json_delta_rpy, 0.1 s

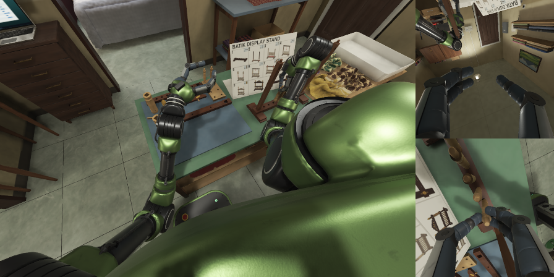R 460 -652 148, -6 2 -100, -94 34 6, 5, tips 0 -12 144, 12 9 146, -12 12 146. L 492 -222 362, 24 -94 23, 91 30 27, 39, tips 0 29 145, 12 -28 146, -12 -27 146. Base. Head -26 61. Camera 92 -31 673, 43 -21 -88, -43 -90 0

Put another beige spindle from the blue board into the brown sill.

{"right": {"position": {"x": 0.2, "y": 0.1, "z": -2.6}, "grip": 0.00}, "left": {"grip": 0.32}}
